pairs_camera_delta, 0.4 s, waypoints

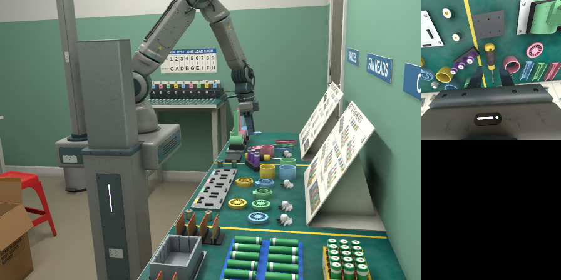R 162 -38 1602, 18 96 22, 21 -26 94, 37. Base. Camera 1285, -4 -97 -24

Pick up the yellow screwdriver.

position x=+3 y=+51 z=+13 rotation rx=-0.9 ry=+0.0 rz=+0.1 | base forward=+0 left=+0 turn_left=+0.0
